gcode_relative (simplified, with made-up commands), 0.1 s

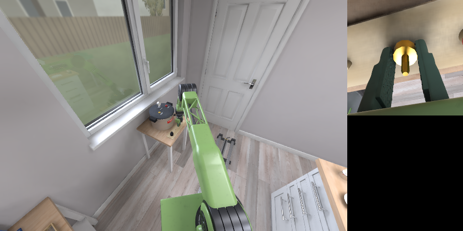R 1009 -19 11, 0 0 -100, 77 -63 0, 27. Base. Head -8 41. Camera 24 183 1048, 75 -10 -66, -14 -99 0

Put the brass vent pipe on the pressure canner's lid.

G91 G1 X-0.1 Y-0.4 Z4.8 A0.0 B0.0 C0.0 S0.0
